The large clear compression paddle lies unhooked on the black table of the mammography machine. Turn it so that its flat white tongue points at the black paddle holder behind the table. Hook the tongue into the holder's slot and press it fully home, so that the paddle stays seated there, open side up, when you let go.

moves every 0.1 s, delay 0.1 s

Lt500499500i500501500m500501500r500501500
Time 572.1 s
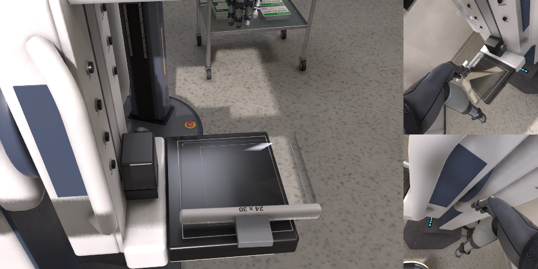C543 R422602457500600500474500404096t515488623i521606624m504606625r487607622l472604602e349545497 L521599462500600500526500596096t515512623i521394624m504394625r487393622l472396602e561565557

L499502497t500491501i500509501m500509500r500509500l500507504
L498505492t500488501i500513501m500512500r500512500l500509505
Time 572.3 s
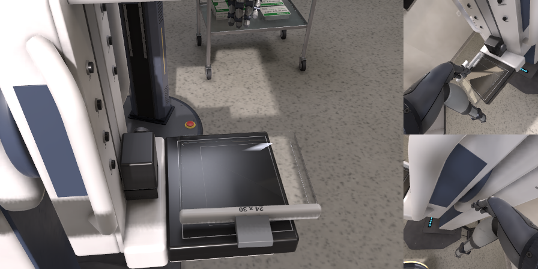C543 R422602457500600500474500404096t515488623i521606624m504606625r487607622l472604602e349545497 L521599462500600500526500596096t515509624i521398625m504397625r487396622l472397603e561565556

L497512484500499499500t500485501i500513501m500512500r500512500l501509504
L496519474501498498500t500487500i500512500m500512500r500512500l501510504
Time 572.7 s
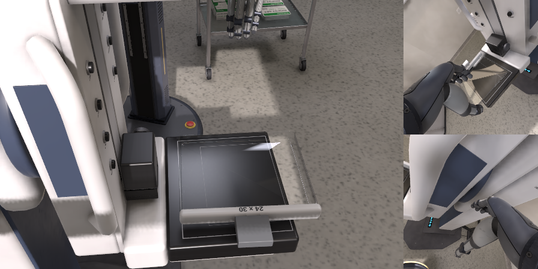C543 R422602457500600500474500404096t515488623i521606624m504606625r487607622l472604602e349545497 L519607451503600501524498597062t515491624i521415626m504414625r488413622l473411609e564565544

L493528461501497497500t500495500i500504500m500505500r500505500l500505500
L493528461501496497500t500495500m500501500r500503500l500503500
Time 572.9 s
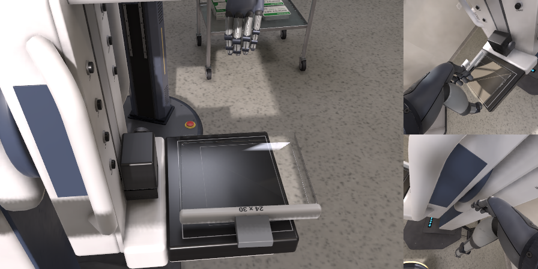C543 R422602457500600500474500404096t515488623i521606624m504606625r487607622l472604602e349545497 L518615440505600503521496598055t515488624i521418626m504418625r488418622l472416609e565567533

L493529462501496496500t501480497i500511499m500504499r500501500
L493528461501496496500t500494500i500504500m500503500
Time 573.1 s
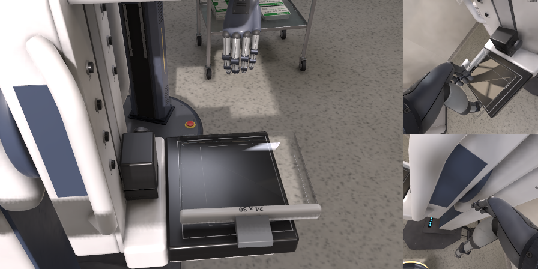C543 R422602457500600500474500404096t515488623i521606624m504606625r487607622l472604602e349545497 L517620434507600504518495598046t515481624i521422625m504419625r488419622l472417609e565573522

L493528461501496496500t500506500i500498500m500501500
L493528461501496496500t499511501
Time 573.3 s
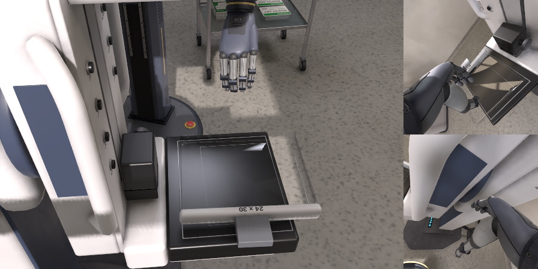C543 R422602457500600500474500404096t515488623i521606624m504606625r487607622l472604602e349545497 L515626425509599506515493599043t515480624i521423625m504421625r488419622l472417609e563581511

L494529461501496496500m500499500
L494528461501496496500m500499500
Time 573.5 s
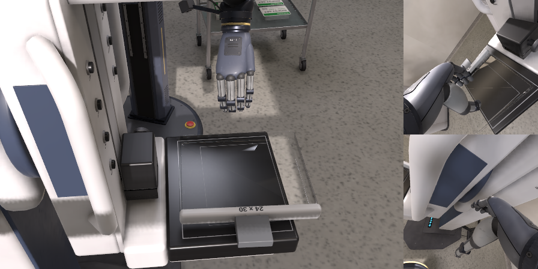C543 R422602457500600500474500404096t515488623i521606624m504606625r487607622l472604602e349545497 L514634415512599508511491599051t515486624i521420625m504420625r488419622l472417609e559589502

L493528461501496496500e477528463
L493527461501496496500
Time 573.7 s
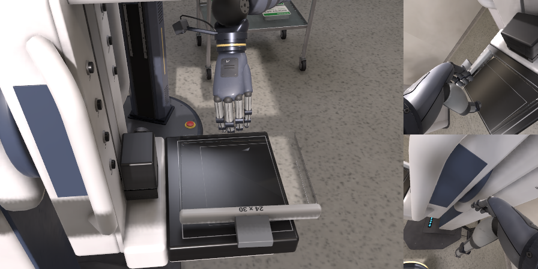C543 R422602457500600500474500404096t515488623i521606624m504606625r487607622l472604602e349545497 L513639408514599509508489599052t515487624i521420625m504420625r488419622l472417609e554596494

L493527461501496496500
L493527461502496496500
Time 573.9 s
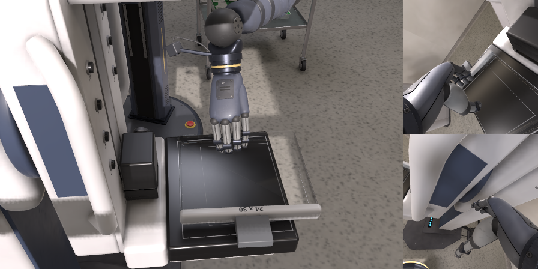C543 R422602457500600500474500404096t515488623i521606624m504606625r487607622l472604602e349545497 L511645400516598511505488599052t515487624i521420625m504420625r488419622l472417609e548601486

L494527460502496496500
L494526459501496496500
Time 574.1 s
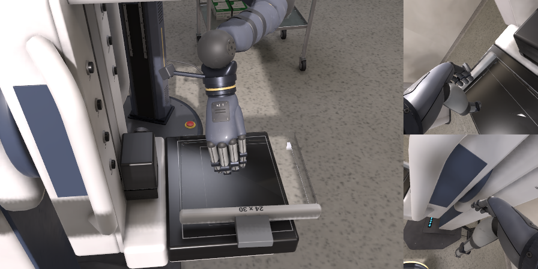C543 R422602457500600500474500404096t515488623i521606624m504606625r487607622l472604602e349545497 L510651391518597514502485599052t515487624i521420625m504420625r488419622l472417609e540606479

L494525461501496496500
L494522463501496496500
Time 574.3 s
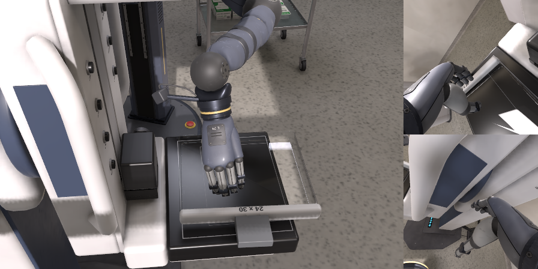C543 R422602457500600500474500404096t515488623i521606624m504606625r487607622l472604602e349545497 L509657383521596517498484599052t515487624i521420625m504420625r488419622l472417609e531609472

L495516470500497497500
L497510481500498498500
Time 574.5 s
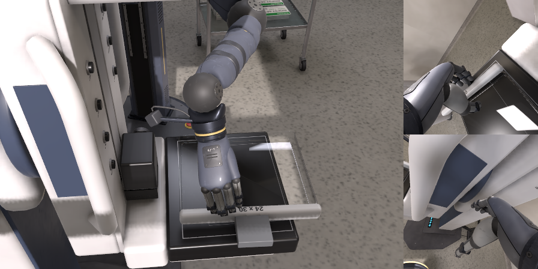C543 R422602457500600500474500404096t515488623i521606624m504606625r487607622l472604602e349545497 L507662375523596518495482598052t515487624i521420625m504420625r488419622l472417609e523610467

L500504490
hold
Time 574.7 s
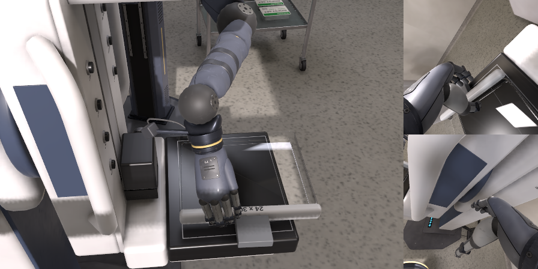C543 R422602457500600500474500404096t515488623i521606624m504606625r487607622l472604602e349545497 L507663373523596519494482598052t515487624i521420625m504420625r488419622l472417609e519610465

hold
hold
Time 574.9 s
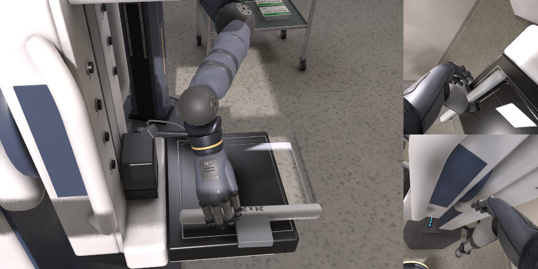C543 R422602457500600500474500404096t515488623i521606624m504606625r487607622l472604602e349545497 L508663373523596518494483598052t515487624i521420625m504420625r488419622l472417609e519610465

L500501500t500499500i500501500m500501500r500501500l500501500
L500506501t500495500i500505500m500505500r500505500l500505500
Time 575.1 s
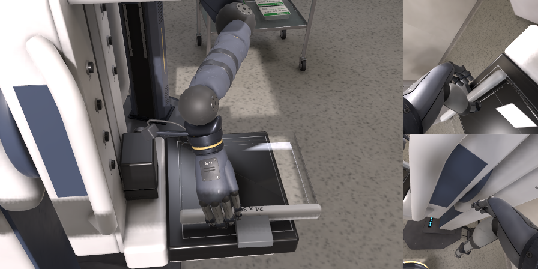C543 R422602457500600500474500404096t515488623i521606624m504606625r487607622l472604602e349545497 L508663373523596518494483598052t515486624i521420625m504420625r488419622l472417609e519610465

L501512502l500505500
L501516501t500495500i500505500m500505500r500505500l500505500
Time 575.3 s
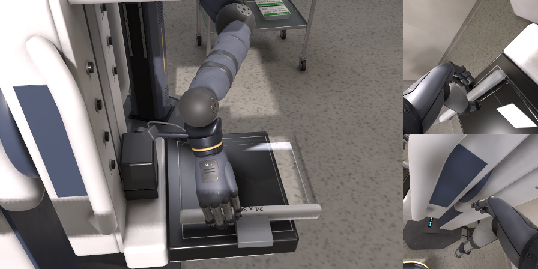C543 R422602457500600500474500404096t515488623i521606624m504606625r487607622l472604602e349545497 L508665374523596518494483598045t515483624i521424625m504424625r488423622l472421609e519611465

L501518500t500496500i500505500m500505500r500505500l500505500
L500516501t500496500i500505500m500505500r500505500l500505500
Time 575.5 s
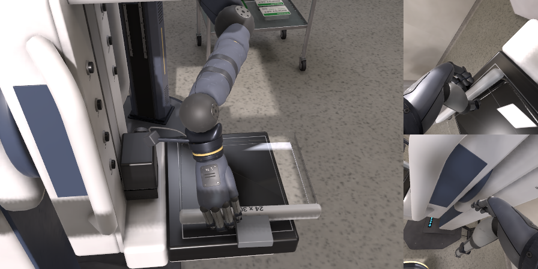C543 R422602457500600500474500404096t515488623i521606624m504606625r487607622l472604602e349545497 L508669374523596518494483598039t515481624i521426625m504426625r488426622l472424609e518612466

L500512501t500496500i500505500m500505500r500505500l500505500
L500506500t500496500i500505500m500505500r500505500l500505500
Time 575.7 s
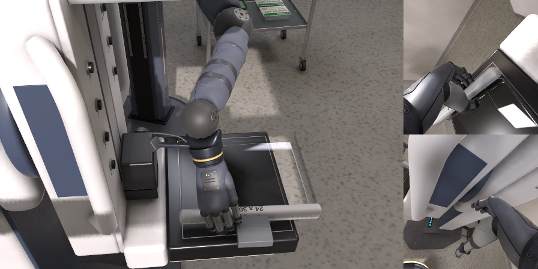C543 R422602457500600500474500404096t515488623i521606624m504606625r487607622l472604602e349545497 L508671373523596517494483598034t515478624i521430625m504430625r488429622l472427609e518613466

Lt500496500i500505500m500505500r500505500l501505500
Lt500496500i500505500m500505500r500505500l501505500
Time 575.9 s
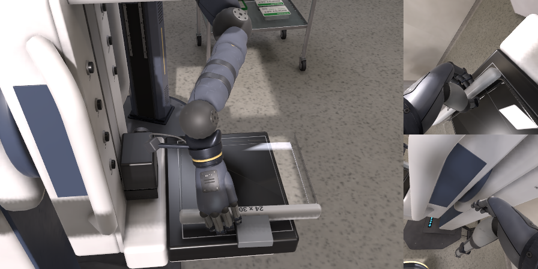C543 R422602457500600500474500404096t515488623i521606624m504606625r487607622l472604602e349545497 L508672373524596517494484599029t515476624i521433625m504433625r488432622l471429609e518613466

Lt500501500i500505500m500505500r500505500l501506500
Lt500501500i500505500m500505500r500505500
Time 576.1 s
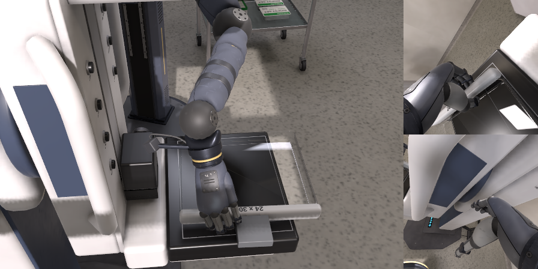C543 R422602457500600500474500404096t515488623i521606624m504606625r487607622l472604602e349545497 L508672373524596517494484599025t515476625i521436626m504436625r488435622l471431609e518613466

Li500506500m500505500r500505500l501505500
Lt501491498i500504498m500501499r500506500l501508500
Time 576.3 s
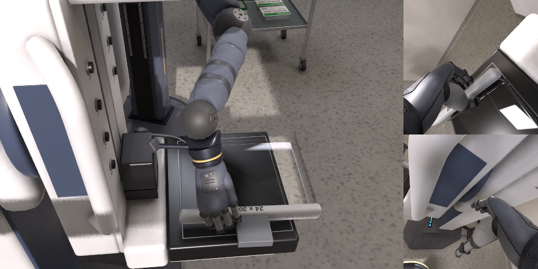C543 R422602457500600500474500404096t515488623i521606624m504606625r487607622l472604602e349545497 L508672373524596517494484599025t515478625i521438626m504439625r488439622l471434609e518613466

Lt503471491i499511495m500504497
Lt505457481i499519491m500508495r500506498l501503500
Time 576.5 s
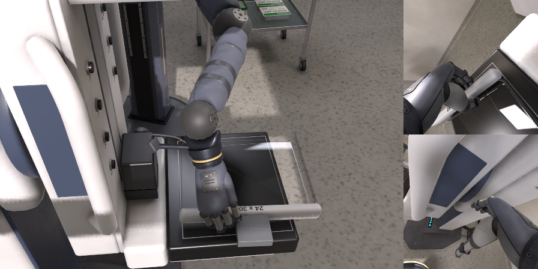C543 R422602457500600500474500404096t515488623i521606624m504606625r487607622l472604602e349545497 L508672373524596517494484599022t515476624i521439625m504439624r487440622l471439609e518613466

Lt506453477i499522490m500511495r501508497
Li499523490
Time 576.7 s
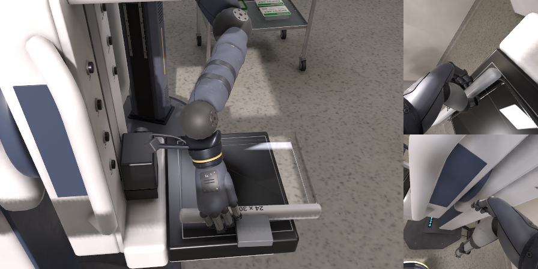C543 R422602457500600500474500404096t515488623i521606624m504606625r487607622l472604602e349545497 L508672374524596517495484599020t515474624i520439625m504439624r487440622l471439609e518613466

L500503501500499500500t505455478l501501500
L500500501496499498500
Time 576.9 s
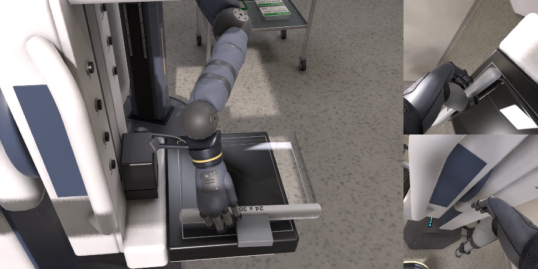C543 R422602457500600500474500404096t515488623i521606624m504606625r487607622l472604602e349545497 L508672374524596517495484599020t515474624i522439625m503439624r488440622l471439609e518613466

L500497502492499496500m501511496l501502500
L500497502493499496500
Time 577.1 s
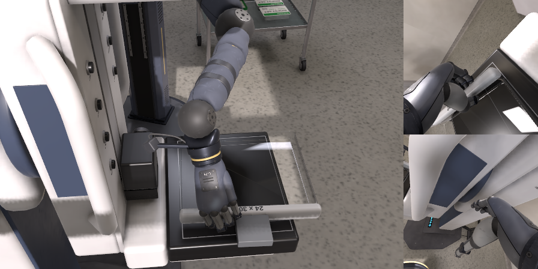C543 R422602457500600500474500404096t515488623i521606624m504606625r487607622l472604602e349545497 L508672374528596510494491599020t515473624i522438625m504438625r488439623l472441609e521614468

Lt505457479m501512495r501511495
L499497500
